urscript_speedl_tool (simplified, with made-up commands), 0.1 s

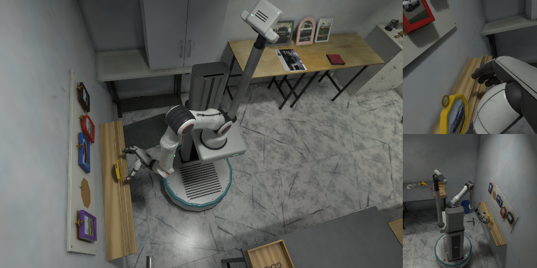R -298 1289 529, -76 62 -20, -25 0 97, 136, tips 21 -23 171, 30 156 172, 6 157 174, -18 158 168, -40 155 141. Base. Camera 1419, 11 85 51, 99 -12 0

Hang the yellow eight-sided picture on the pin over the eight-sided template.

speedl(in_tool([-0.036, 0.005, 0.021, 0.00, 0.00, 0.00]), a=5)
rq_move(0)
set_thumb([0.000, 0.000, 0.000])
set_index([0.000, 0.000, 0.000])
set_middle([0.000, 0.000, 0.000])
set_ring([0.000, 0.000, 0.000])
set_little([0.000, 0.000, 0.000])
set_base([0.000, 0.000, 0.00])
